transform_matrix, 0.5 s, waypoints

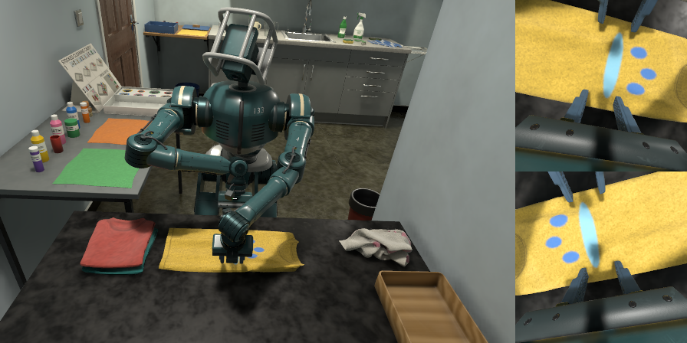R 378 -4 777, 37 0 -93, 1 -100 0, 49. L 522 -4 779, -37 0 -93, -1 100 0, 46. Base. Camera 1253 -2 1540, -85 6 -52, 2 100 8
right matrix: 0.928 0.011 0.373 0.378 0.010 -1.000 0.003 -0.004 0.373 0.001 -0.928 0.777; gripper: 0.049
left matrix: -0.930 -0.008 -0.368 0.522 -0.007 1.000 -0.004 -0.004 0.368 -0.001 -0.930 0.779; gripper: 0.046
base: 0.000 0.000 0.000

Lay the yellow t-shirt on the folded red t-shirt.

right matrix: 0.928 0.023 0.373 0.377 0.023 -1.000 0.005 -0.004 0.373 0.004 -0.928 0.769; gripper: 0.046
left matrix: -0.932 -0.020 -0.361 0.522 -0.018 1.000 -0.008 -0.004 0.361 -0.001 -0.932 0.771
base: 0.000 0.000 -0.001
